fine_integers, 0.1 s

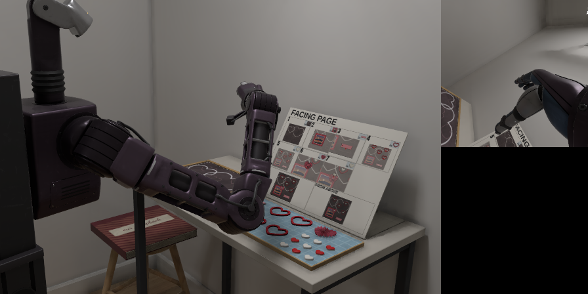R 571 -107 311, 62 48 -62, 28 61 74, 81, tips 13 -10 103, 18 89 104, 3 90 105, -11 90 102, -24 88 86. Base. Camera -440 -921 564, 72 64 -27, 67 -74 1
57140,-10692,31063,7196,23476,9702,8060,1268,-1045,10327,1773,8905,10425,333,8967,10526,-1052,8998,10215,-2365,8791,8572,0,0,0

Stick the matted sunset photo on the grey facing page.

57039,-7164,26043,3391,23353,5070,8060,1252,-1034,10330,1776,8898,10428,330,8961,10529,-1056,8989,10218,-2366,8784,8576,-1,-2,0
